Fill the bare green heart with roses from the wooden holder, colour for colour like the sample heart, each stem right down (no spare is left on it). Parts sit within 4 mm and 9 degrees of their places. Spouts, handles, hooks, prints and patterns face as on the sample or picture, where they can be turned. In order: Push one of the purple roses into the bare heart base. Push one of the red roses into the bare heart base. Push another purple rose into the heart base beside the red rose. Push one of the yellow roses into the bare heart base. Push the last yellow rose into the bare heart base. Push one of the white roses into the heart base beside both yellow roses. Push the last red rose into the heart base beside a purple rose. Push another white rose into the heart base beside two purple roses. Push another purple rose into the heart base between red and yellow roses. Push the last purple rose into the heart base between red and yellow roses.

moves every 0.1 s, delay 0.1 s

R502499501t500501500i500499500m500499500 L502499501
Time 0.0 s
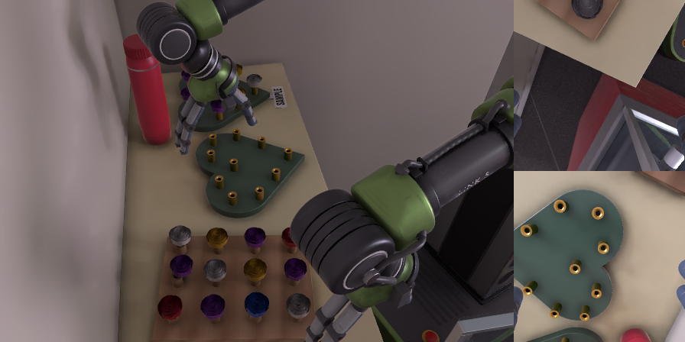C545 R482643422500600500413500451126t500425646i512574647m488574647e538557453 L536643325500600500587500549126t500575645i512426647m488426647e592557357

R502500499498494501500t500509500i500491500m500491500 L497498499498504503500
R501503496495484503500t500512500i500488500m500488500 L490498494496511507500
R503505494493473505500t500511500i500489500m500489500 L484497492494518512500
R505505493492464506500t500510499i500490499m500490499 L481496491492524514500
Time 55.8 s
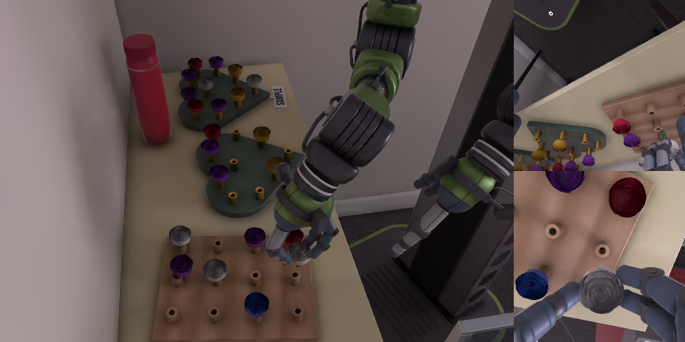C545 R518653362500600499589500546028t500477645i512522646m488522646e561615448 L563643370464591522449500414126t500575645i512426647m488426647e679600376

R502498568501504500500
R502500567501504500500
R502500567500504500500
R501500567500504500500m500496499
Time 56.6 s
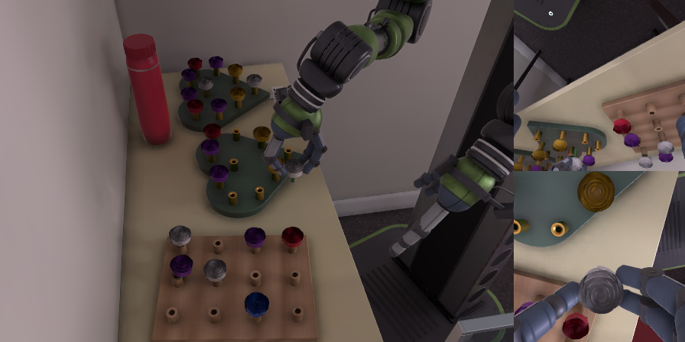C545 R518652410500600500592500538027t500477645i512522646m488522646e578616485 L563643370463591521449500414126t500575645i512426647m488426647e679600376

R502503566500504500500
R501508563500503500500
R501513557500503501500
R501517542
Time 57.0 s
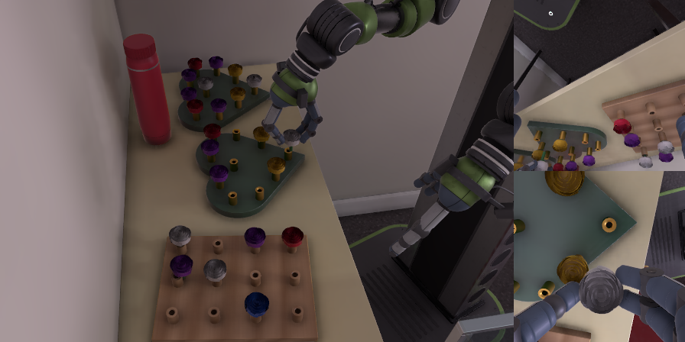C545 R518654432500600499594500534027t500478645i512522646m488522646e595611496 L564643370463591521449500414126t500575645i512426647m488426647e679600376

R501519526
R500515512501500500500
R499508505
hold
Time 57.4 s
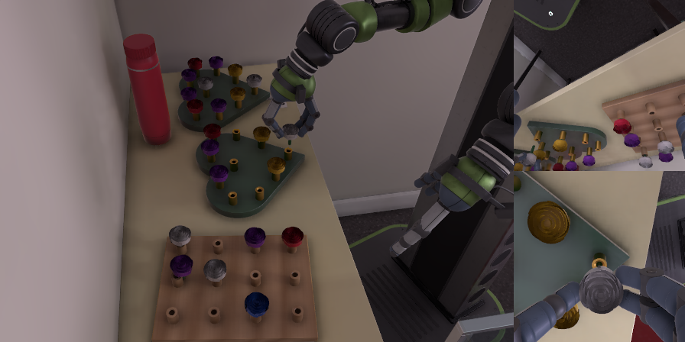C545 R518659442500600500594500533027t500478645i512522646m488522646e606607496 L564643370463591521449500414126t500575645i512426647m488426647e679600376

hold
hold
R500504499
R500508499
R499514499
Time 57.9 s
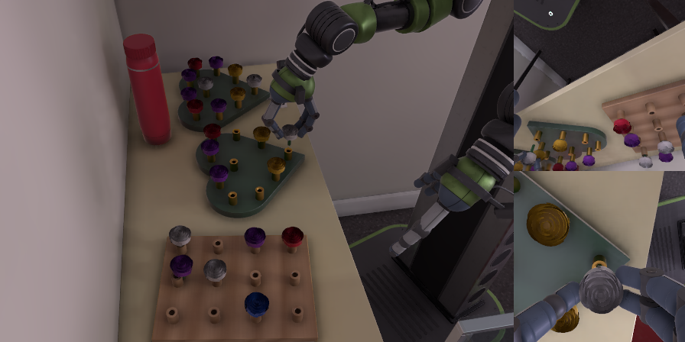C545 R518660442500600500594500533027t500478645i512522646m488522646e607607495 L564643370463591521449500414126t500575645i512426647m488426647e679600376

R499518499
R499520500
R500519500
R500513500
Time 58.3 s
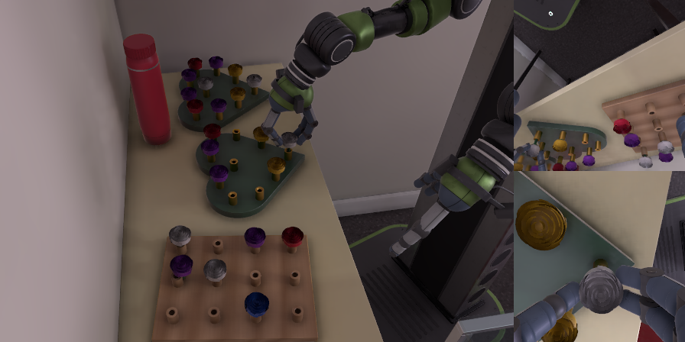C545 R518666441500600500594500533027t500478645i512522646m488522646e606607495 L564643370463591521449500414126t500575645i512426647m488426647e679600376

R500507500
hold
hold
Rt500502500i500498500m500498500
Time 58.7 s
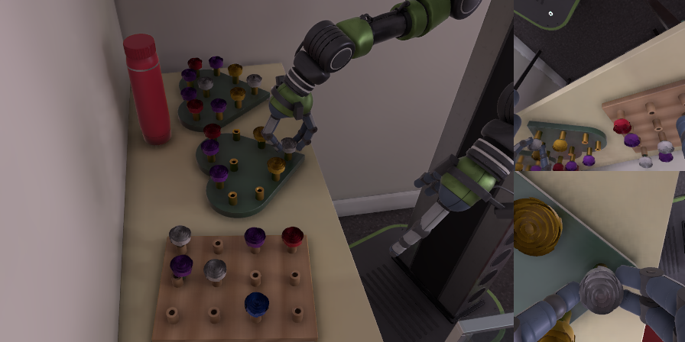C545 R518669441500600500594500533027t500478645i512522646m488522646e606607495 L564643370463591521449500414126t500575645i512426647m488426647e679600376

Rt500501500i500499500m500499500
Rt500499500i500501500m500501500
Rt500498500i500502500m500502500
Rt500496500i500504500m500504500
Rt500495500i500505500m500505500
Rt500491500i500509500m500509500
hold
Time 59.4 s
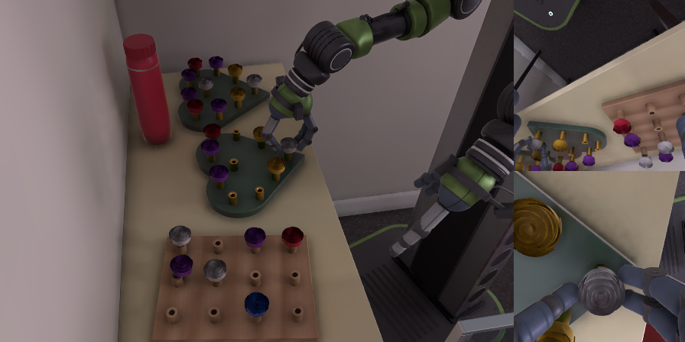C545 R518669441500600500594500533034t500474645i512525646m488525646e606607495 L564643370463591521449500414126t500575645i512426647m488426647e679600376

Rt500494501i500506501
Rm500503501
R500498500
R500491500m500501500
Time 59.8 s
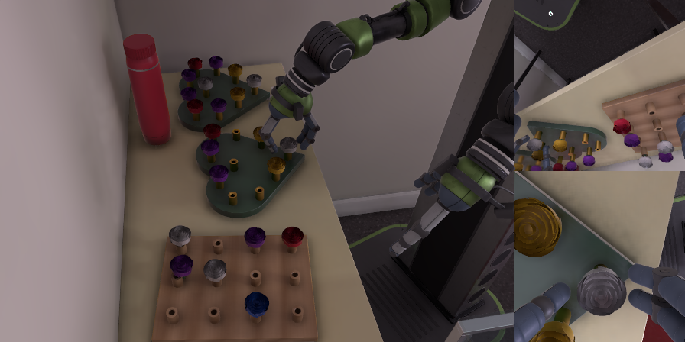C545 R518669441500600500594500533049t500466645i512533647m488532646e606607495 L564643370463591521449500414126t500575645i512426647m488426647e679600376

R500481498
R500471489
R500466477
R499471461500499500500
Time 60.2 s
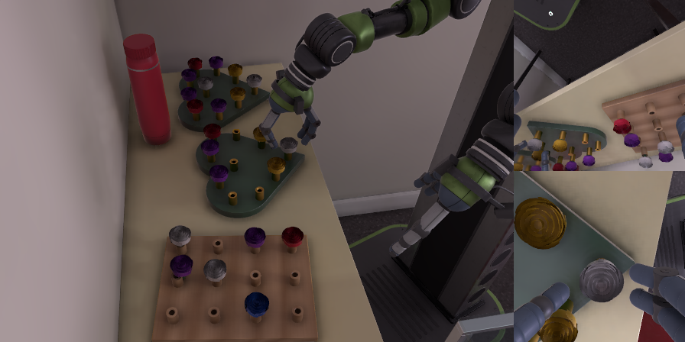C545 R518664440500600500594500533050t500466646i512533647m488533646e605607496 L564643370463591521449500414126t500575645i512426647m488426647e679600376

R498481448500498500500
R498491439500497500500
R499497436500497499500
R499499435500497499500
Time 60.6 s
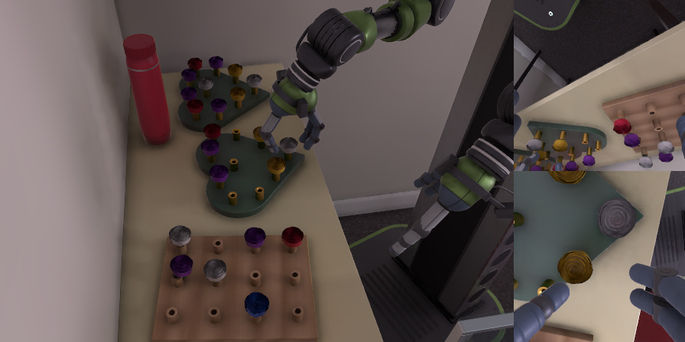C545 R518656421499600500594500535050t500466646i512533647m488533646e586614492 L563643370463591521449500414126t500575645i512426647m488426647e679600376

R499499436499497500500
R499500436499497500500
R500502437499497500500
R500507440
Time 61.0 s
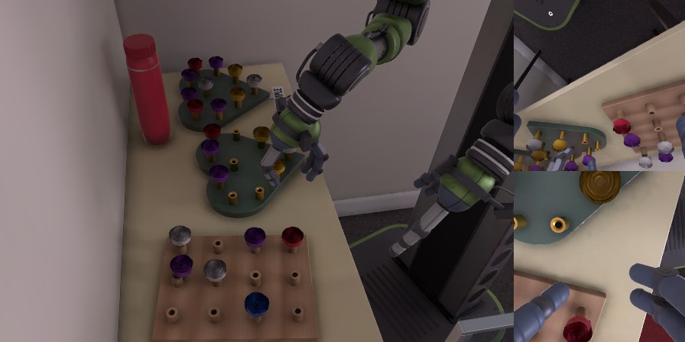C545 R517656402500600500592500538050t500466646i512533647m488533646e576617482 L563643370464591521449500414126t500575645i512426647m488426647e679600376

R499513446500498500500
R499517461
R500518477
R500513490
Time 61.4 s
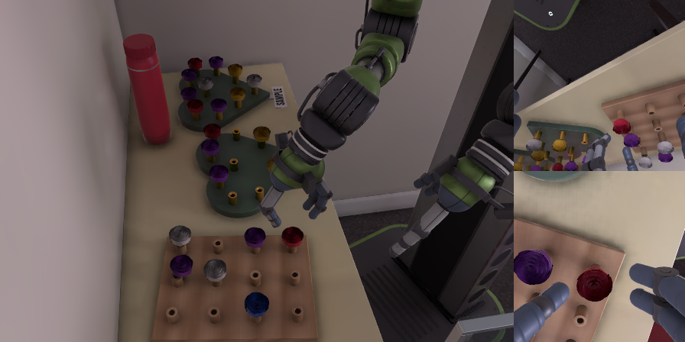C545 R517660382500600501591500540050t500466646i512533647m488533646e568618467 L563643370464591521449500414126t500575645i512426647m488426647e679600376

hold
hold
R501500501
hold
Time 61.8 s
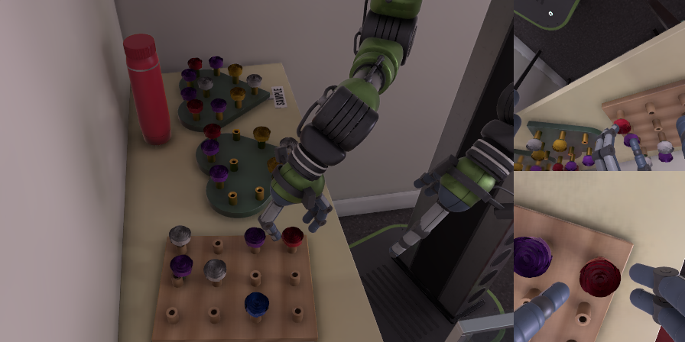C545 R517663379500600500591500541050t500466646i512533647m488533646e567618465 L563643370463591521449500414126t500575645i512426647m488426647e679600376

hold
R500500501
hold
R500500502
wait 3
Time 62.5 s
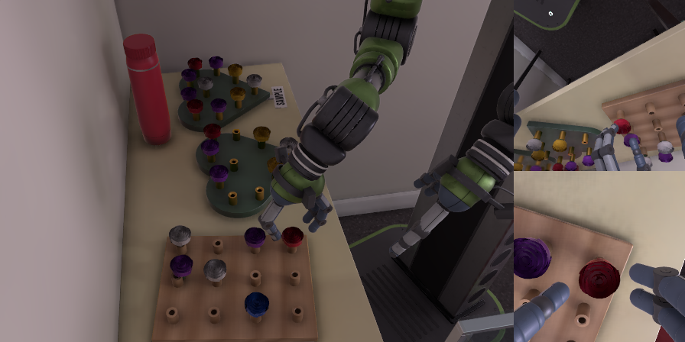C545 R517663380500600500591500541050t500466646i512533647m488533646e567618466 L563643370464591521449500414126t500575645i512426647m488426647e679600376

R500507500t500505500i500495500m500496500
R500514500t500512500i500488500m500488500
R500517500t500513500i500488500
R501514500t500502499i500498499m500499500
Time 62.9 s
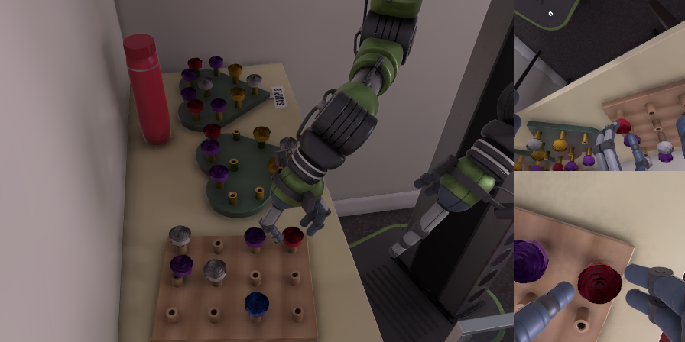C545 R517666380500600501591500541037t500473646i512527647m488527646e567618466 L563643370464591521449500414126t500575645i512426647m488426647e679600376

R501509501t500504499i500496499m500498500
Rt500505498i500496499m500497499
hold
R500499501t500505499i500496499m500497499
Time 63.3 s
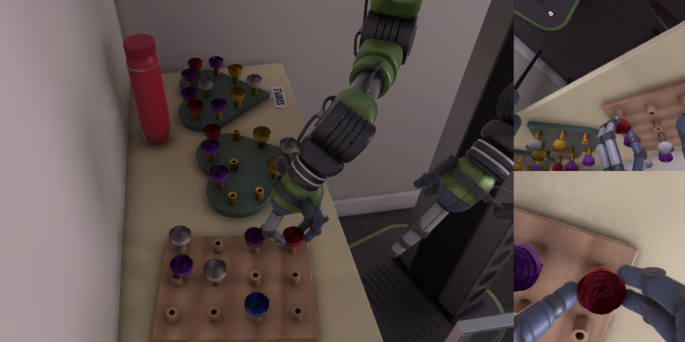C545 R517669380500600500591500541030t500476645i512523646m488524646e567618466 L563643370464591521449500414126t500575645i512426647m488426647e679600376

R500490501
R500479501
R496466505i500496499m500497500
R489459512t500504499
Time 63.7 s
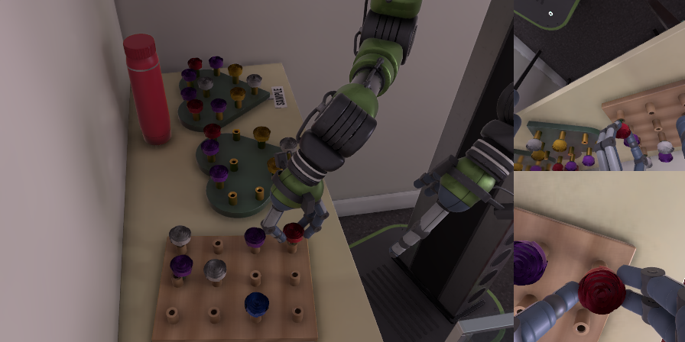C545 R517665380500600500591500541029t500477645i512523646m488523646e567618466 L563643370464591521449500414126t500575645i512426647m488426647e679600376

R476463525
R464472538
R456484546
R453494550
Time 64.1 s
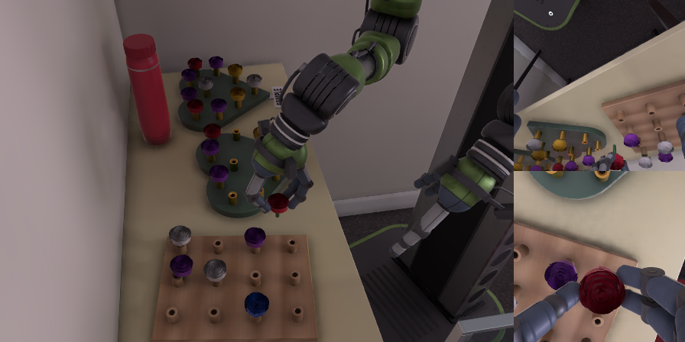C545 R508653389500600500591500541028t500478645i512523646m488523647e567618467 L563643370463591521449500414126t500575645i512426647m488426647e679600376

R454504549
R458511545
R469518533
R481520521
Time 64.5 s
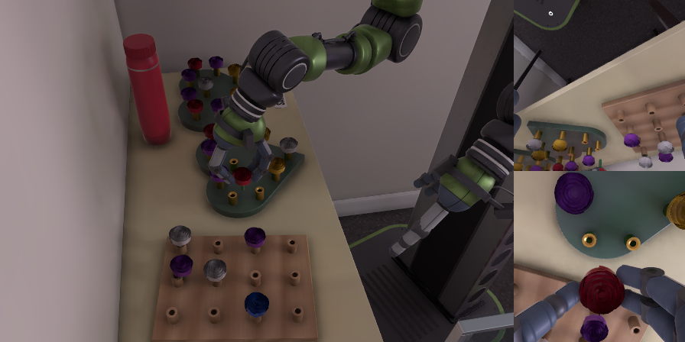C545 R491656406500600500591500541028t500478645i512522646m488523647e569618470 L563643370464591521449500414126t500575645i512426647m488426647e679600376

R491515510
hold
R500502501
hold
